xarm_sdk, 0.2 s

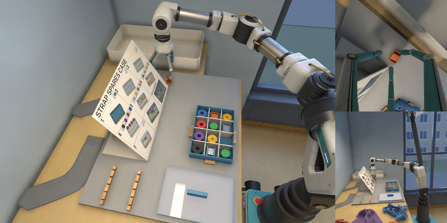R 651 -463 60, 0 0 -100, -99 -10 0, 61, tips 0 -37 200, 32 18 199, -32 18 199. Base. Camera 464 353 816, 14 -60 -79, -98 -18 -3
arm.set_servo_cartesian([650.9, -462.9, 60.4, 179.9, 0.2, -84.2])
arm.set_gripper_position(296)
arm.move_thumb(0.0, -36.7, 199.8)
arm.move_index(32.2, 18.4, 199.4)
arm.move_middle(-31.7, 18.3, 199.5)
base.move(0.0, 0.0, 0.0)

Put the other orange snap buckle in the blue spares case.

arm.set_servo_cartesian([650.6, -462.2, 47.7, 179.8, 0.2, -84.2])
arm.set_gripper_position(298)
arm.move_thumb(0.0, -36.9, 199.8)
arm.move_index(32.5, 18.5, 199.5)
arm.move_middle(-32.0, 18.4, 199.5)
base.move(-0.1, -0.1, 0.0)
